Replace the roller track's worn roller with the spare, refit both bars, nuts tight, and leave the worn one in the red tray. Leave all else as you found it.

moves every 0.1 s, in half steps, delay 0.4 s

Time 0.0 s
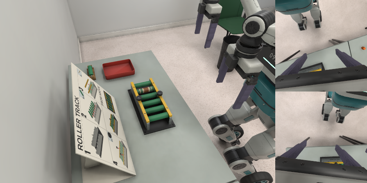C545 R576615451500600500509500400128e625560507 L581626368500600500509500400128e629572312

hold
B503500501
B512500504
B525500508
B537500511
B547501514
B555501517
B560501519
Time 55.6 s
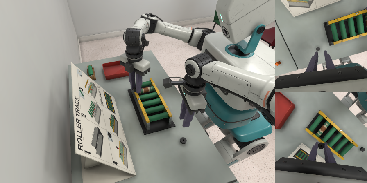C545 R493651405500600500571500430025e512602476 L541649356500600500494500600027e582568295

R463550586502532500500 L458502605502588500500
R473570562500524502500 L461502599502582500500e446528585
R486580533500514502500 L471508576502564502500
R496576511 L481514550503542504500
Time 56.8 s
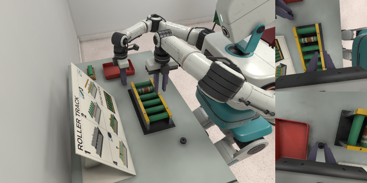C545 R476675444500600500528500404025e522616504 L523654403501600500596499527027e549579333

hold
hold
hold
L502514500
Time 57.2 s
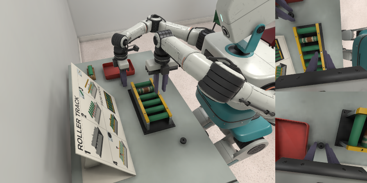C545 R476676444500600500528500404042e522616504 L523654403500600500596500528027e549579333

L502530500
L502536500
L502532500500500500473
L500518500
L500506500
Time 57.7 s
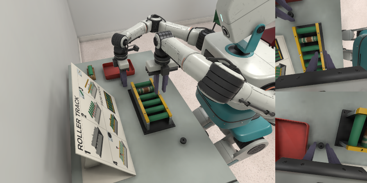C545 R476676444500600500528500404042e522616504 L523656403500600500596500528027e549579333

hold
hold
hold
R500498500 L500496500
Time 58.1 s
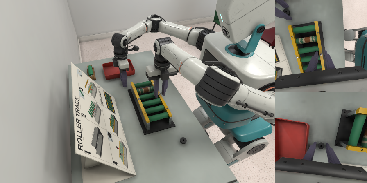C545 R476676444500600500528500404042e522616504 L523661403500600500596500528027e547582332

R500482500 L500474500
R501458496500504500485 L502452498
R510426478500518500500 L507446482
R518402456500538500500e488446470 L515454461
R531400425500568500500e485426452 L530472429
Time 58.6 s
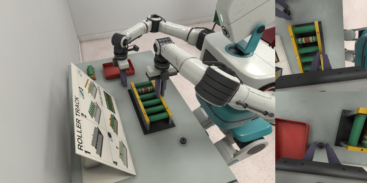C545 R476676444500600500528500404042e522616504 L523661403500600500596500528012e547582332

R543414403500592500500e482424434 L541490401
R551448387500602500500e489420427 L546500384
R550478385500608498500e496422421 L547502380e563502389
R549494387498608498500e495444418 L549500377
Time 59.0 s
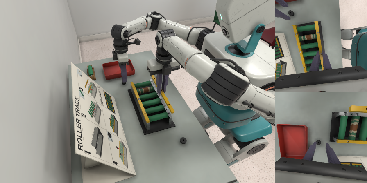C545 R478661439500600500513500401042e520609500 L524651398500600500596500528012e551578328

R547500392498602500500e493464420 L549500377
R539506412498584500500e496476434 L549500377
R527512438498560500500 L549500377
R515524469498532500500 L551500379
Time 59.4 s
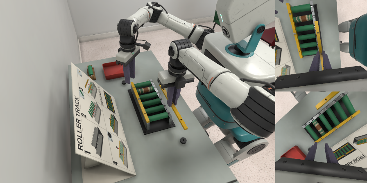C545 R489649416500600501442501418027e517591484 L534650375500600501596500528012e562577304

R504528489 L549500379
R500518498 L547500382
L545500388e602560459
R500500500 L535500414
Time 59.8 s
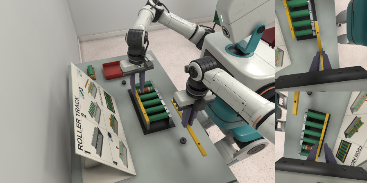C545 R497650397500600501405500468027e517585469 L545649348500600501596500528012e582584282

L522500445
L509500474
L502500491
hold
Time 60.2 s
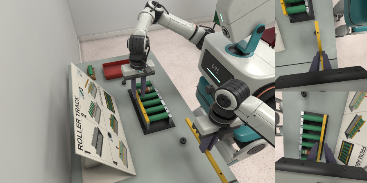C545 R498654395500600501404500472027e516587468 L555650323500600501596500528012e605598268

hold
R500514500
R500530502500502500500
R502536502
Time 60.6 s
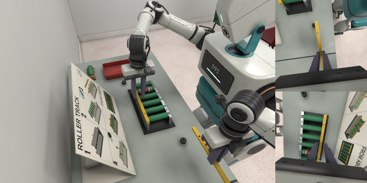C545 R498654395500600500404500472027e516587468 L558650315500600500596500528012e612603267

R502532500500500500473
R500518500
R500506500
hold
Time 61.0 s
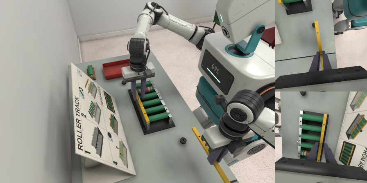C545 R498658395500600500404500473027e515588468 L558650315500600500596500528012e611603267

R500500500
hold
R500496500
R500474500
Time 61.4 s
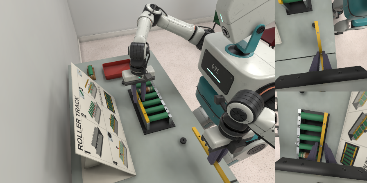C545 R498661395500600500404500472016e514590468 L558650315500600500596500528012e611603267

R502450502
R519442505
R541448513e517468517
R575468523e522468531
R605490532e522476541
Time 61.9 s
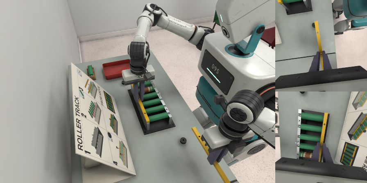C545 R498659395500600500404500472012e515589468 L558650315500600500596500528012e611603267

R622510535e520484541
R624524534e516488534
R610550533e506498521
R586572525e495508505
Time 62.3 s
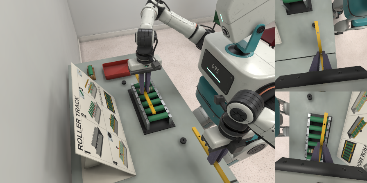C545 R507649398499600500404499472012e519583472 L558650315500600500596499528012e611603267

R552588515e484520493
R523588506e479528486
R508568501e481526487
R502544500e486518492
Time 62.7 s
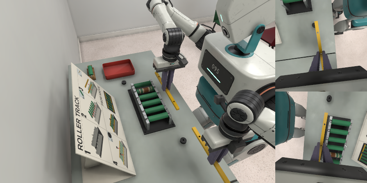C545 R532654406498600500404498472012e522580479 L558650315500600500596500528012e611603267

R500526500e493510495
R500516500500500500515
R500508500
hold
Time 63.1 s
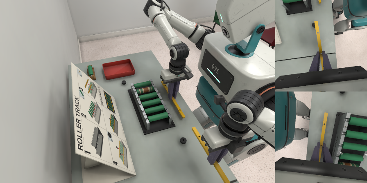C545 R540672408500600501404500472012e518585476 L558650315500600500596500528012e611603267

hold
hold
hold
R500480500
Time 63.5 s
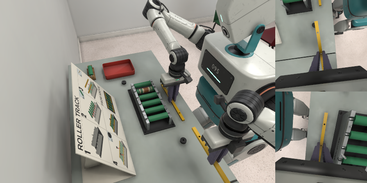C545 R540676407500600500404500472018e517586475 L558650315500600500596500528012e611603267

R498456500500502500507
R488426502500514500500
R476404504500530500500
R455406510500560500500e535462534
R433426514500588500500e534466532
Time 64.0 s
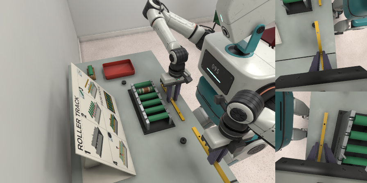C545 R540675408500600500404500472027e518586476 L558650315500600500596500528012e611603267

R420458519500606500500e525480524
R416486519500612500500e515488516
R414498520502612500500e509490506
R418500517502606502500e506492501
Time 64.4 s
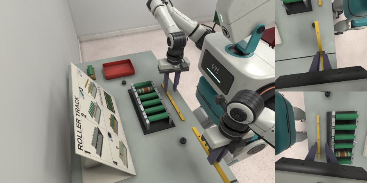C545 R534656409500600500400500497034e524579483 L558650315500600500596500528012e611603267

R435504514500586502500e504494497
R455510510500560502500
R474520505500532502500
R492526501
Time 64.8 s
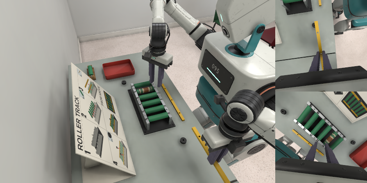C545 R516651413501600500430501572034e527576487 L558650315500600500596500528012e612603267

R500518500
R500506500
hold
hold
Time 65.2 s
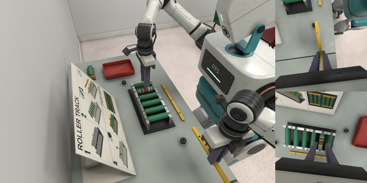C545 R505653415501600500472500596034e527576486 L558650315500600500596500528012e612603267

R502508500
R502520500
R502536502
R502544502
R500540500
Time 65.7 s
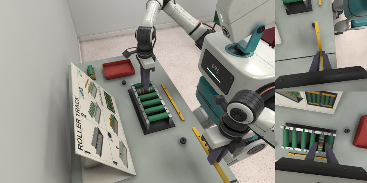C545 R505655415500600500472500596034e527576486 L558650315500600500596500528012e612603267

R500526500500500500466
R500512500
hold
hold
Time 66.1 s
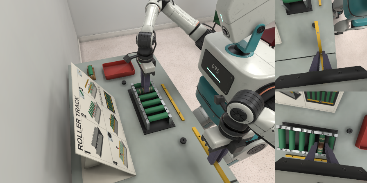C545 R506662415500600500472500596034e525579486 L558650315500600500596500528012e612603267

R500500500
hold
R500496500
R500476500
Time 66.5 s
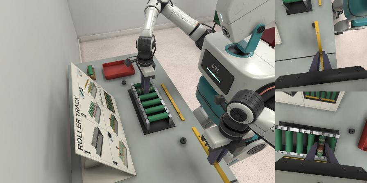C545 R506666415500600500472500596034e524580486 L558650315500600500596500528012e612603267

R498450500
R496434509e522476510
R486432525
R467456555
